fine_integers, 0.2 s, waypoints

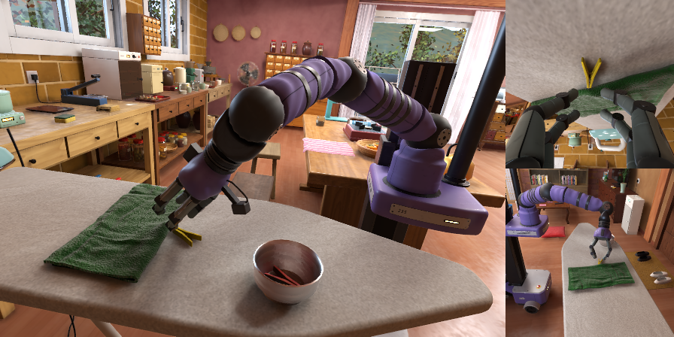R 585 -501 931, -10 -58 -81, 99 -17 0, 32, tips 18 -24 146, 18 24 146, -18 24 147, -18 -24 147. Camera 972 -243 1201, -89 -27 -36, -32 94 8
58484,-50058,93134,20324,17166,-6597,3184,1841,-2369,14650,1842,2414,14643,-1842,2380,14659,-1842,-2401,14656

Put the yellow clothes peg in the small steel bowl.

58547,-49891,91932,19835,17028,-6915,3169,1841,-2366,14638,1842,2425,14613,-1842,2357,14599,-1842,-2437,14604
